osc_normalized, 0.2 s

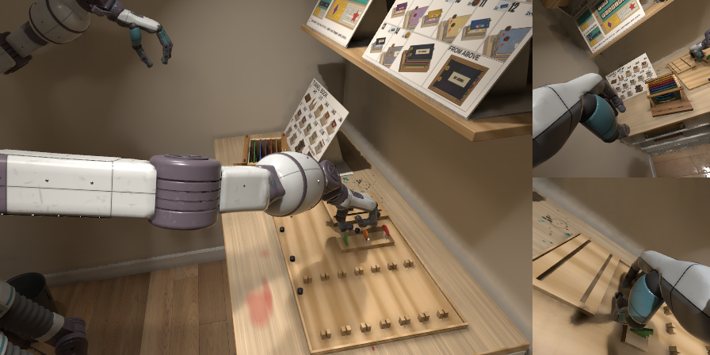R 982 -237 25, 7 -2 -100, 95 -29 7, 12, tips 24 35 133, 26 82 135, 9 54 93. L 588 393 463, 11 -1 -99, -99 11 -11, 30, tips 21 -33 153, 30 -83 155, 6 -83 155. Base. Camera 408 -855 746, 34 77 -54, 90 -44 -5

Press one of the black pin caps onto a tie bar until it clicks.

[0.000, 0.001, -0.031, 0.000, 0.000, 0.000, 0.80, 0.000, 0.000, 0.000, 0.000, 0.000, 0.000, 0.000, 0.000, 0.000, 0.000, 0.000, 0.000, 0.000, 0.000, 0.000, 0.50, 0.000, 0.000, 0.000, 0.000, 0.000, 0.000, 0.000, 0.000, 0.000, 0.000, 0.000, 0.000]
